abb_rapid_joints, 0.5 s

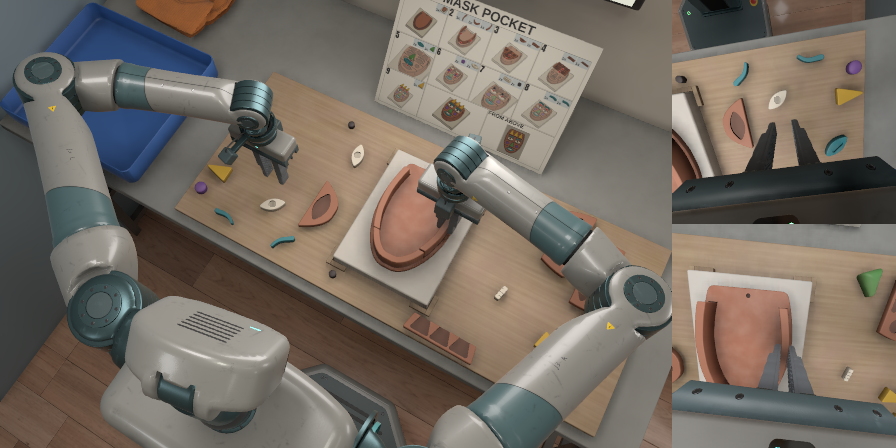R joints 79 26 -86 104 -100 91 81, 568 -71 74, 0 0 -100, -6 -100 0, 13. L joints 93 58 -104 123 85 -79 66, 494 299 87, 0 0 -100, 0 100 0, 28. Torso joints 691. Base. Camera 66 -211 1264, 30 26 -92, 51 -86 -8
T_ROB_R: MoveAbsJ [79.0,25.6,-86.2,104.1,-99.8,91.3,81.2], vmax, fine, tool0;
T_ROB_R: g_MoveTo 12.7;
T_ROB_L: MoveAbsJ [93.2,58.0,-104.3,123.5,84.8,-79.3,65.6], vmax, fine, tool0;
T_ROB_L: g_MoveTo 28.5;
Set_torso [691.3];
Set_base [0.0,0.0,0.0];

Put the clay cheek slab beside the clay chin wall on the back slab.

T_ROB_R: MoveAbsJ [79.1,25.6,-86.2,104.2,-99.6,91.5,81.2], vmax, fine, tool0;
T_ROB_R: g_MoveTo 27.7;
